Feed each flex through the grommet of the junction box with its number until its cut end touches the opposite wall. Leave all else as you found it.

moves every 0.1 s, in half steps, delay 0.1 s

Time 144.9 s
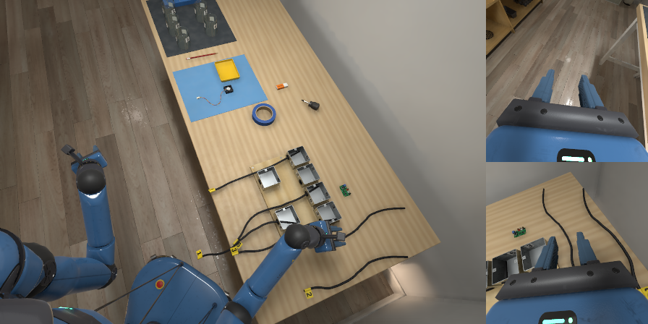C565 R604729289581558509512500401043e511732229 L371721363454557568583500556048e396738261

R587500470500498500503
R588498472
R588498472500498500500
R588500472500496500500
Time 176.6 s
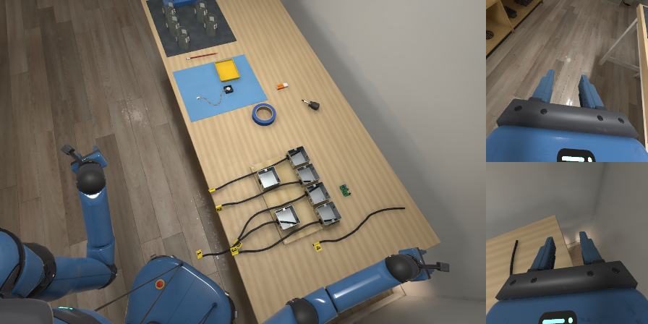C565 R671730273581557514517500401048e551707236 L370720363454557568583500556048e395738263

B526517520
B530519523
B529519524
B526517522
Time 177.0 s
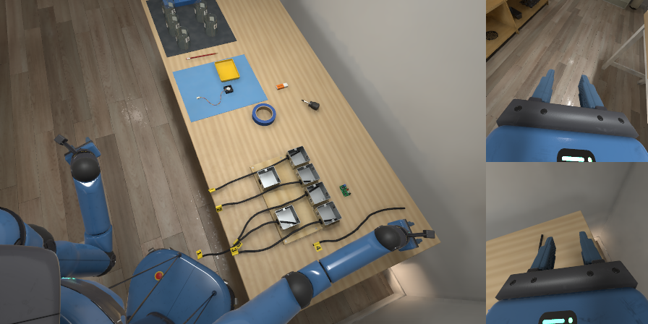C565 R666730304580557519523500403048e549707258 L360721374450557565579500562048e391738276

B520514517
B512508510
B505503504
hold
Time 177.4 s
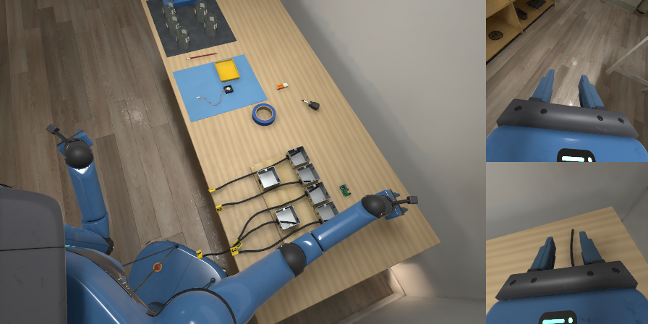C565 R661730323579557522527499404048e547707270 L352722380447557562576500565048e389738281

hold
hold
hold
R499500502500500500489
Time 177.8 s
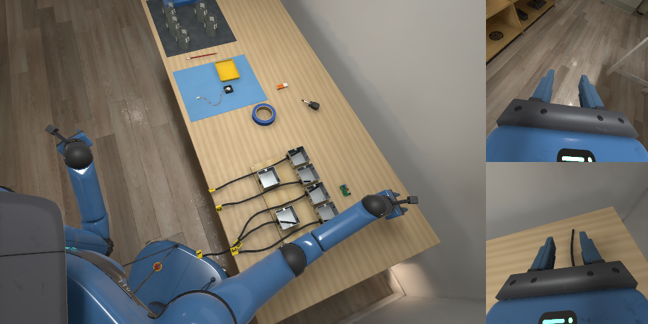C565 R662730322579557522527500404048e547707270 L353721379447557563576500565048e389738281

R500508500
R499520498500500500478
R498538499
R498552499500500500496
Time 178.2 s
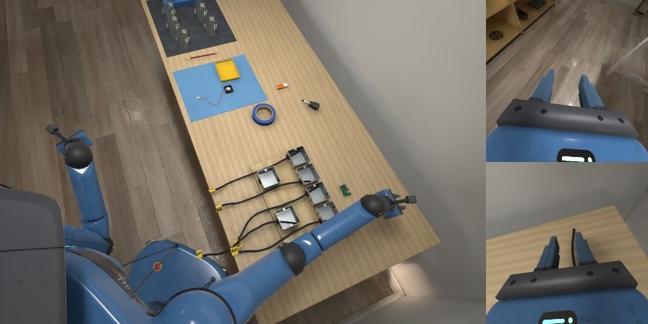C565 R662733322579557522527500404026e546707269 L352721379447557563576500565048e389738281

R498560501
R498560501
R496556501
R498550499
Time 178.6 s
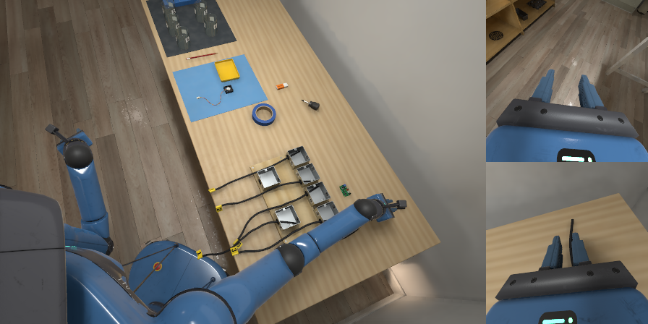C565 R661747322579557522527500404022e546708269 L352721380447557562576500565048e389738281

R499536498
R500520500501502502500
R500508500
R498502501500500500500
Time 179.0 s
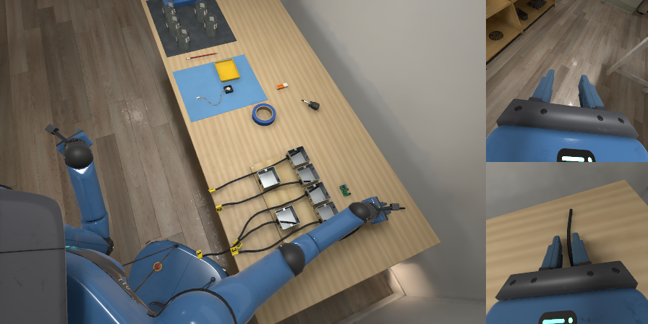C565 R661753322579557521526500404022e547707270 L352721379447557563576500565048e389738281

hold
hold
R500508500
R500514500
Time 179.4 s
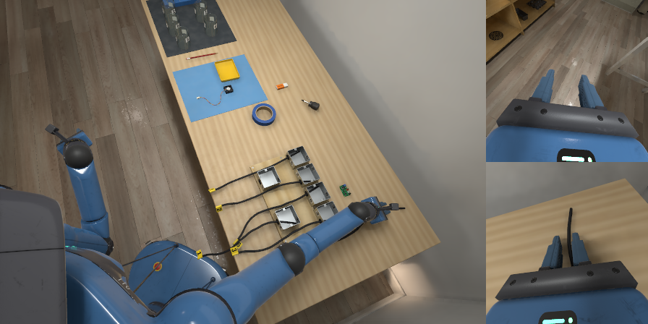C565 R661754322579557522526500404022e547707270 L352721379447557563576500565048e389738281

R500514500
R500512500
hold
hold
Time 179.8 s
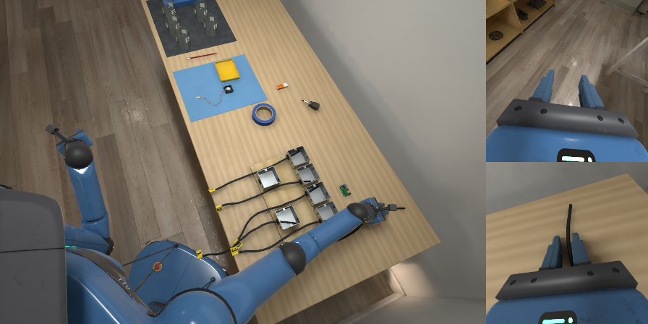C565 R661757322579557522526500404022e547706270 L352721379447557562576500565048e389738281

hold
R500500500500500500478
hold
hold
hold
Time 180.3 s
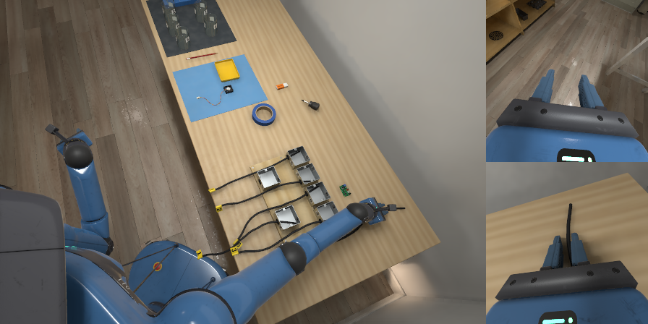C565 R661757323579557522526500404007e547706270 L352721379447557562576500565048e389738281

hold
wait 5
R501500498
hold
hold
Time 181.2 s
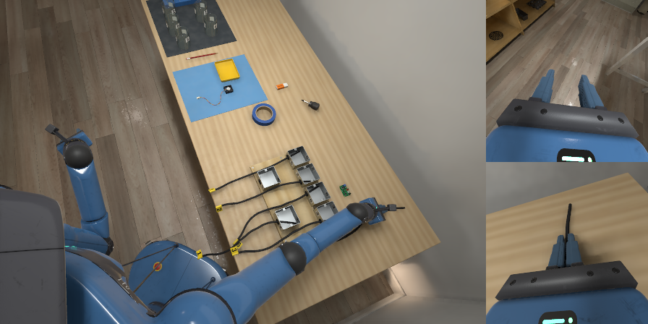C565 R661757322579557522527500404007e547706270 L352721379447557562576500565048e389738281

hold
R500494500
R500488500
R498476501
R494464500
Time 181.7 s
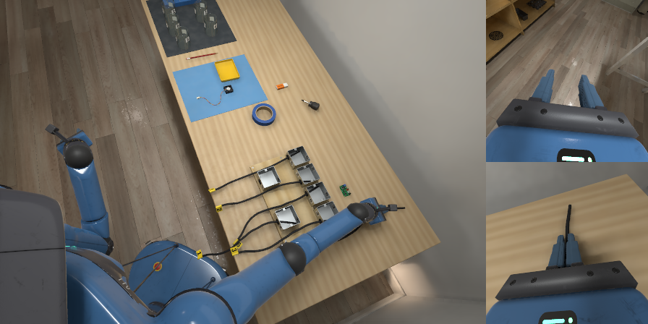C565 R661755322579557522526500404007e546707270 L352721380447557562576500565048e389738281

R491450498
R489438497
R486428495
R481424493
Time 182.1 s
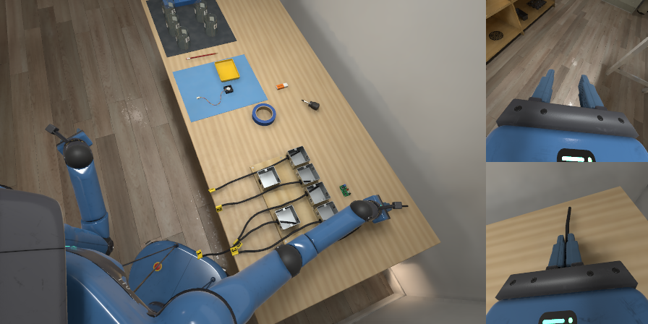C565 R659743322579557522526500404007e543711268 L352721379447557562576500565048e389738281

R475422486502502499500
R469424477502502501500
R462424469505504503500
R456424462507504502500
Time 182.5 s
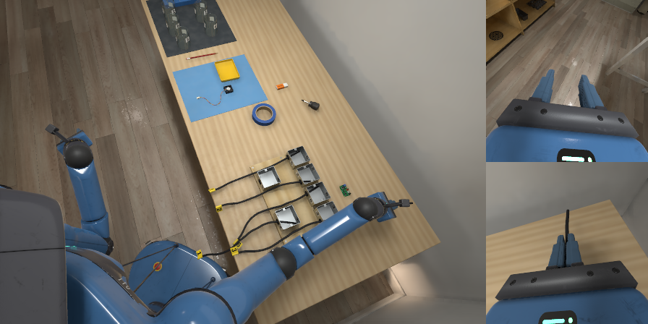C565 R653726318579557522526502403007e540715266 L352721380447557562576500565048e389738281

R452426455507506502500
R449426450507506502500
R449426452507506502500
R452424453507506502500
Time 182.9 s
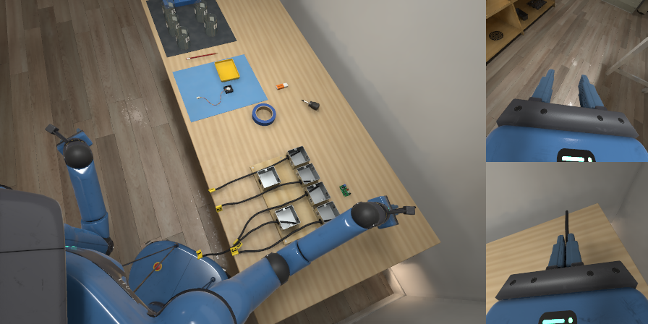C565 R642710308579557522522507403007e536719262 L352721379447557562576500565048e389738281

R455420458507506502500
R461416463507506502500
R469412469507506502500
R473414476505504503500
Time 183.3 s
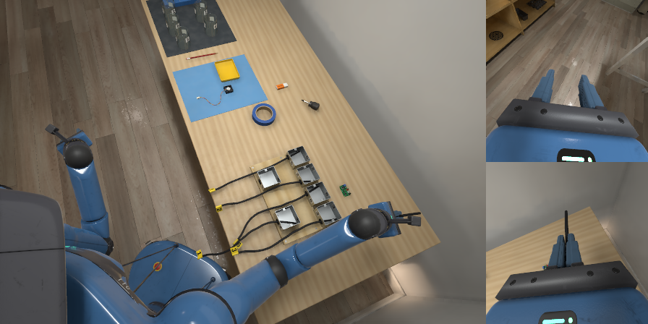C565 R632692299579557522518513402007e539717262 L352721379447557562576500565048e389738281

R478424481505504503500
R484438486
R489456491
R494474493500502500500
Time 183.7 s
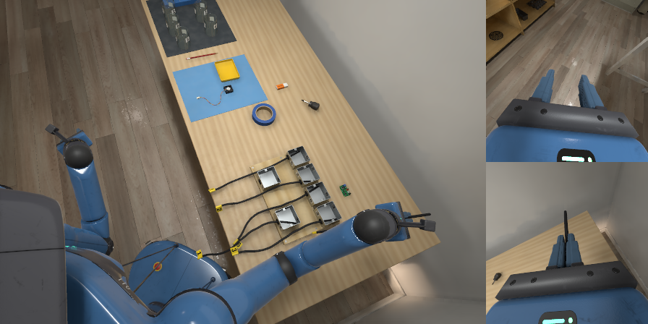C565 R627676296579557522515516403007e545711265 L352721379447557563576500565048e389738281

R497488497
hold
hold
hold
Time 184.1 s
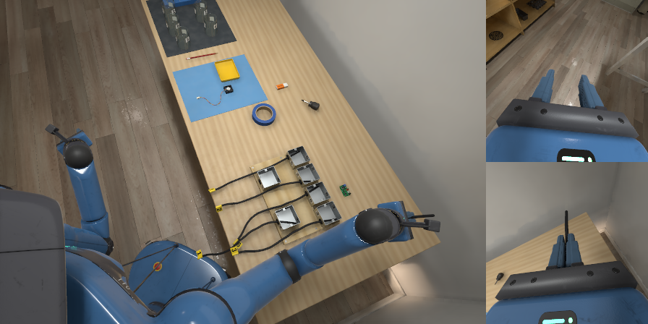C565 R627674295579557521514516402007e546710265 L352721379447557562576500565048e389738281

hold
hold
hold
hold
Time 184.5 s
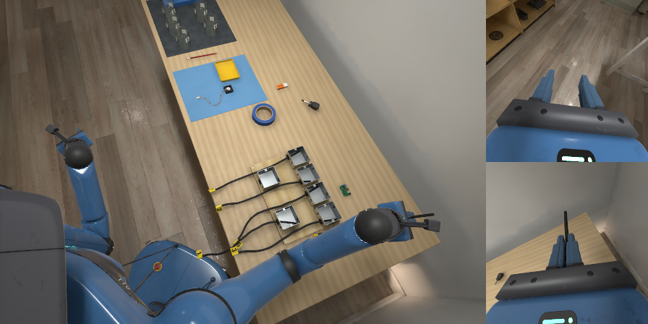C565 R627674295579557521514516402007e546710265 L352721379447557562576500565048e389738281

hold
hold
hold
hold
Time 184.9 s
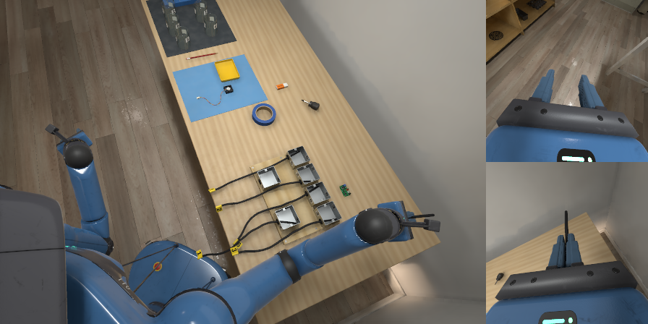C565 R627674295579557521515516402007e546710265 L352721379447557562576500565048e389738281

hold
hold
hold
hold
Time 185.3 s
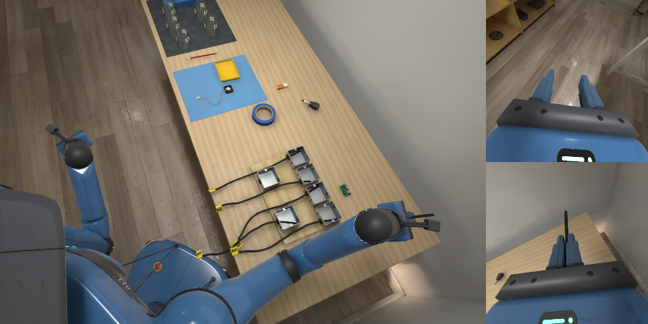C565 R627674295579557521515516402007e546710265 L352721379447557562576500565048e389738281

hold
hold
hold
hold
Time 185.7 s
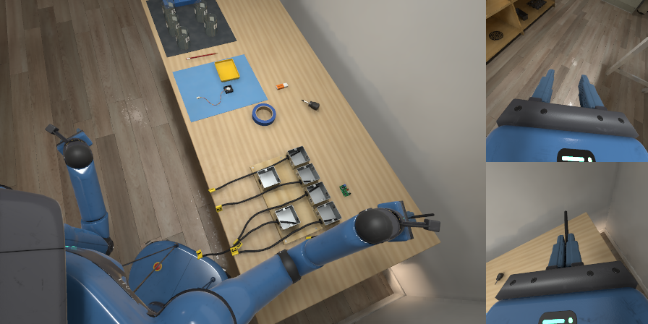C565 R627674295579557521515516402007e546710265 L352721379447557562576500565048e389738281

hold
hold
hold
hold
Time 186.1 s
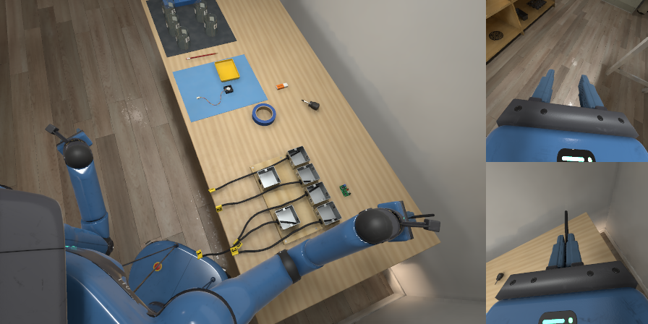C565 R627674295579557521515516402007e546710265 L352721379447557562576500565048e389738281

hold
hold
hold
hold
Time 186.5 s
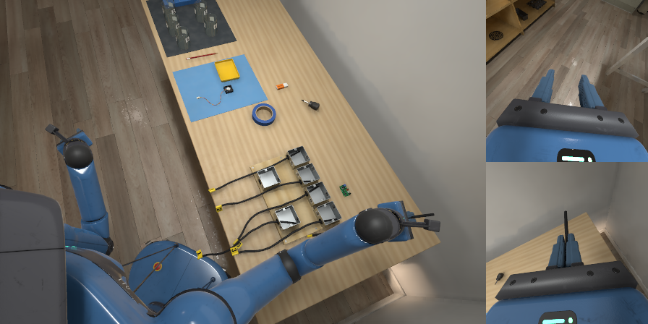C565 R627674295579557521515516402007e546710265 L352721379447557562576500565048e389738281

hold
hold
hold
hold
